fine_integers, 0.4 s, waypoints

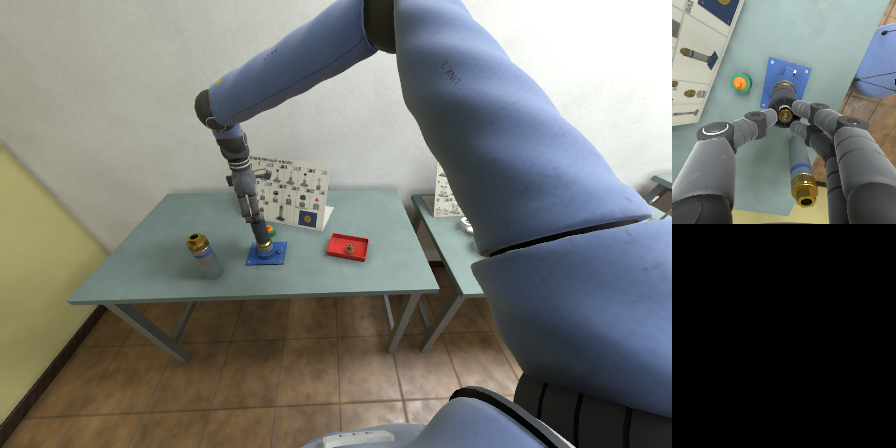R 810 77 210, -1 -1 -100, -100 6 1, 17, tips 0 -21 176, 15 19 178, -15 19 178. Base. Head -16 41. Camera 139 -26 705, 72 -21 -66, -28 -96 0
80960,7694,21041,21505,-22767,-15,1743,0,-2054,17611,1517,1930,17754,-1517,1948,17819,0,0,0,-2812,7163

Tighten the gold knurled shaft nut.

80815,7826,21017,29022,-11857,-77,1750,0,-2075,17602,1517,1942,17749,-1517,1958,17814,-3,0,1,-2784,7166
